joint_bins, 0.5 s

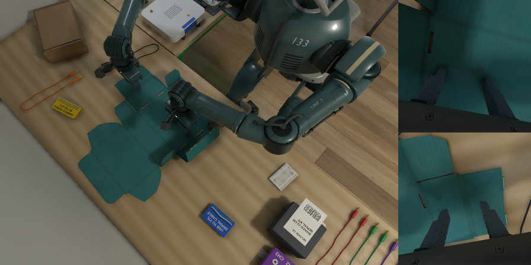R joints 96 56 -96 92 -88 90 -144, 495 -322 833, 0 -2 -100, 0 -100 2, 50. L joints 91 -2 -96 74 -94 83 -103, 473 -85 796, 11 0 -99, 0 -100 0, 59. Torso joints 251. Base. Camera 683 259 1725, -24 -28 -93, -73 69 -2

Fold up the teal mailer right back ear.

115 89 126 26 129 118 66 115 128 128 128 128 128 128 128 138 127 128 128 128
